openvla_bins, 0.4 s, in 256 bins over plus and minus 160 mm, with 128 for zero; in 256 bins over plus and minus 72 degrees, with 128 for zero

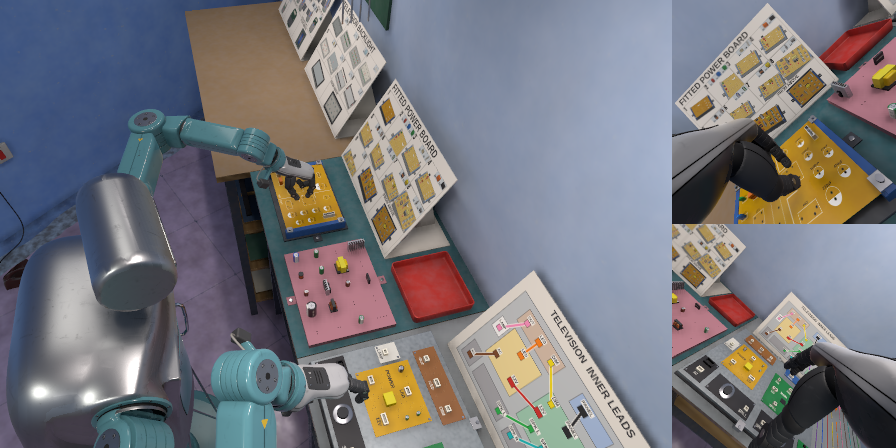R -22 287 798, -3 65 76, 96 -19 20, 96, tips 15 -12 123, 21 106 124, 4 106 125. L -93 -80 1359, 1 64 77, -96 23 -18, 5, tips 15 -32 124, 16 -62 126, 6 -43 74. Base. Camera 1916, 3 -65 -76

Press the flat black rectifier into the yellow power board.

128 128 128 128 128 128 255 128 128 128 128 128 128 128 128 128 181 184 83 129 128 126 17 128 128 128 128 128 128 128 128 128 128 128 128
